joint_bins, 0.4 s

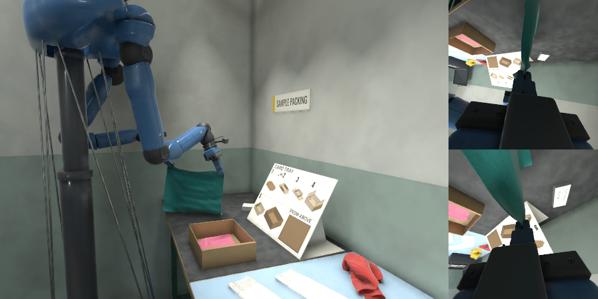R joints -25 7 105 -24 -103 -113, 491 -118 227, 27 -31 -91, 75 66 0, 2. L joints -3 -39 136 36 -64 129, 311 85 256, 49 -56 -67, 75 67 0, 3. Torso joints 842. Base. Camera -177 -1208 462, 53 84 -10, 85 -53 -1

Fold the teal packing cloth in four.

130 140 136 126 111 118 8 134 135 137 127 111 133 9 128 128 128 128
